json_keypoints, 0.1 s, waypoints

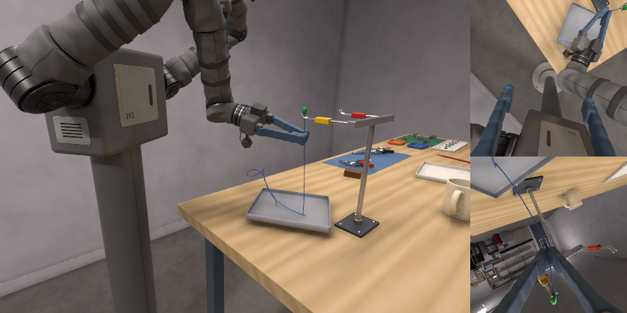R 571 16 219, 95 -15 -26, 22 94 25, 0. L 315 128 443, 0 0 -100, 17 -99 0, 124. Camera 571 -649 348, -25 93 -27, 96 27 0
{"right": {"points": [456.3, 34.1, 249.8, 568.6, 6.5, 216.2, 573.0, 25.3, 221.3]}, "left": {"points": [315.1, 128.7, 563.3, 326.9, 57.5, 443.4, 303.1, 199.5, 443.2]}}

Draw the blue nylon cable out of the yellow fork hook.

{"right": {"points": [436.9, 47.1, 252.7, 544.2, 16.2, 207.8, 550.6, 33.5, 215.7]}}
